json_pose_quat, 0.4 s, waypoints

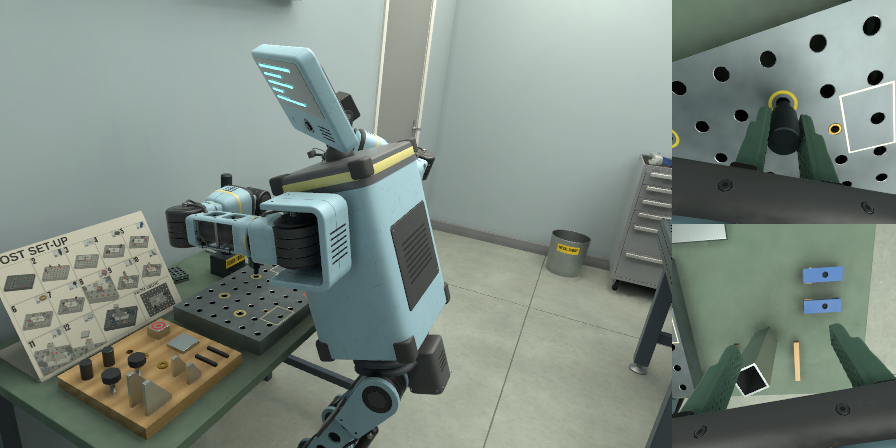R 344 -438 210, 14 1 -99, 13 -99 1, 82. L 394 -93 65, -1 0 -100, -53 -85 1, 24. Base. Camera -402 1018 719, 40 -85 -35, -89 -45 6
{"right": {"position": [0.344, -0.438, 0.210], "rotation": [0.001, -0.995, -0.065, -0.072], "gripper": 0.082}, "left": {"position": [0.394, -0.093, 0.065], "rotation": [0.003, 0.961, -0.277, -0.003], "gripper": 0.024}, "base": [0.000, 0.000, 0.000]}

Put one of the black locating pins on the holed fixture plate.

{"right": {"position": [0.343, -0.437, 0.210]}, "left": {"position": [0.394, -0.093, 0.064], "rotation": [0.004, 0.961, -0.277, -0.001], "gripper": 0.001}}
